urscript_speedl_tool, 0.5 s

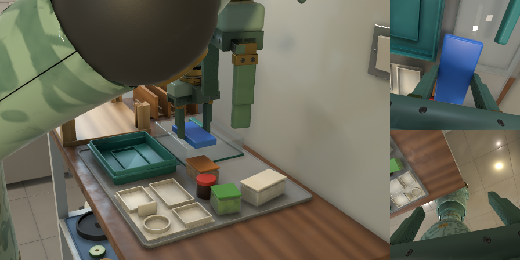R 38 181 544, 0 100 0, 26 0 -97, 110. L 2 405 994, 2 100 -1, 88 -1 47, 55. Base. Camera 503, 0 38 93, 100 -1 0

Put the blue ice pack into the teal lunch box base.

speedl(in_tool([0.000, 0.000, 0.000, 0.00, 0.00, 0.00]), a=5) # right
rq_move(0) # right
speedl(in_tool([0.155, -0.175, 0.029, 0.00, 0.00, 0.00]), a=5) # left
rq_move(150) # left
set_base([0.000, 0.000, 0.000])
